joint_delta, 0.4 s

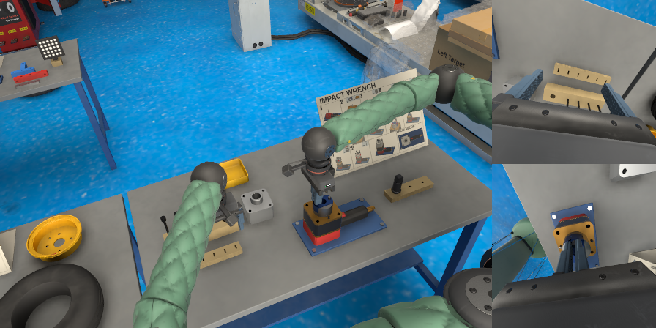R joints 85 15 -87 110 -94 93 16, 603 157 175, 0 0 -100, 98 -18 0, 6. L joints 80 74 -81 116 87 -90 -147, 662 448 172, 0 0 -100, 16 99 0, 110. Torso joints 660. Camera 3 675 1035, 66 -33 -67, -52 -85 -9

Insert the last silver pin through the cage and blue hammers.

R495501499497501497496494
